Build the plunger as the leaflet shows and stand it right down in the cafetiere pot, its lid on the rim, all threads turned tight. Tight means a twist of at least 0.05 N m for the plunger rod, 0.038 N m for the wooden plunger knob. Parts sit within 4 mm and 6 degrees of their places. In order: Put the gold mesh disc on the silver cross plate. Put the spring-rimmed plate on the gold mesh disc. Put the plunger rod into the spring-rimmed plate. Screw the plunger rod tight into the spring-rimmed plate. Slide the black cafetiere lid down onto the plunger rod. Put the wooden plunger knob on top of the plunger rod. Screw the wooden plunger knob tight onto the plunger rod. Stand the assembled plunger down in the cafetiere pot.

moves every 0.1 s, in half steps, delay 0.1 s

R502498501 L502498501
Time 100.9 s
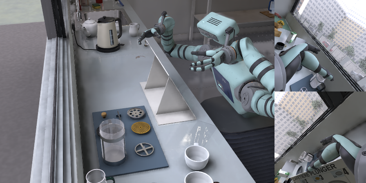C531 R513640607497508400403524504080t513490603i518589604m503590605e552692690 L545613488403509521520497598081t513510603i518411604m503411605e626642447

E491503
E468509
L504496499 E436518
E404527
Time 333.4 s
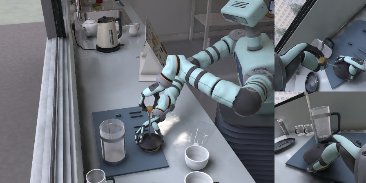C531 R508710495507555417401491486080t514489602i519585606m504594603e567674596 L507667496500600500597500524019t513477604i520446605m505444605e582631447

Lt500490498i499505499m500506498
hold
Rt499504501i498495501m501493501
Rt500501500i499498500m500498500
Rt500499500i500501500m500501500
Rt500499499m500501499
Rt499498499i499502499m500502499
Rt499498499i499503499m500502498
Rt499495497i498511495m500505496
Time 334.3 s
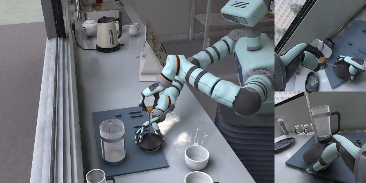C531 R508711495507555417401492486080t515486601i521587605m504596602e567674596 L507667496500600500597500524019t513477604i520446605m505444605e582630447

Rt499490494i498519488m500508493
Rt501492495i497517488m500506495
Rt499495497i498512491
Rt499498499i499502498m499501500
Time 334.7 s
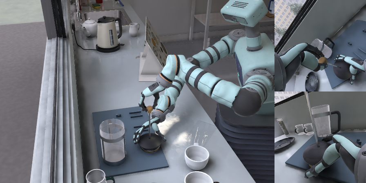C531 R508711495508556417401492485080t514477596i519602597m504603597e567674596 L507667496500600500597500524019t513477604i520446605m505444605e582630447

hold
R504494506i500497502
R504486517e488492519
R502478531e481490540
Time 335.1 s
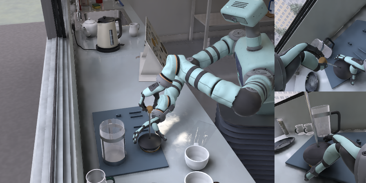C531 R508711495508556417401492485080t513475595i518604595m503604596e566673596 L507667496500600500597500524019t513477604i520446605m505444605e582630447

R500472546e477490553
R500466556500500500500e478486562 L501496503t500488497i499505498m500506498
R499466563e479484569 L502492501
R498466565e482480568 L504488502t500490497
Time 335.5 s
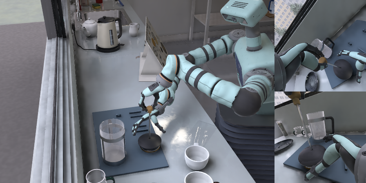C531 R507705504507556417401492486080t513475595i518603595m503604597e562672608 L507667496500600500597500524019t513477604i520446605m505444605e582630447

R499474554e488480554 L504478502i500504499
R501480539e492482534 L503466503
R504488521e496488515 L504456502
L502448501t501488497i499505499m499507498
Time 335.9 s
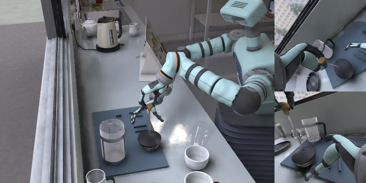C531 R506700516507556417401492486080t513475595i518603595m503604597e559669621 L507663496500600500597500524019t513477604i520446605m506444605e582630448

L502438501t501487496i499506498
L503432503t502485496i499507498m499508497
L501426503
L499422502i499507498m500509497
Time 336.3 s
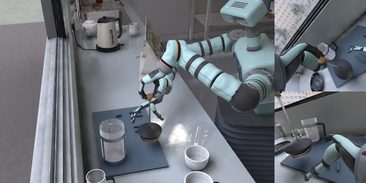C531 R506700516508556417401492486080t513475595i518603595m503604597e559668622 L507651496500600500597500524019t513477604i520446605m505444605e580627449

L496424498t501485496
L489428495
L482434492
L475442492
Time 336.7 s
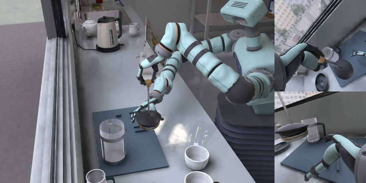C531 R506700516508556417401492486080t513475595i518603595m503604597e559668622 L505635495501600500597499524018t513476604i521446605m505445606e577623454

L466452488
L461460485
L456470481
L450478479
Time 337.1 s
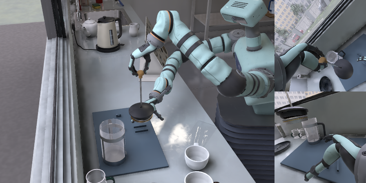C531 R506700516508556417401492486080t513475595i518603595m503604597e559668622 L497625492501600500597499524018t513476604i521446605m505444606e571620460

L446486479
L446492479
L449496478
L450500479
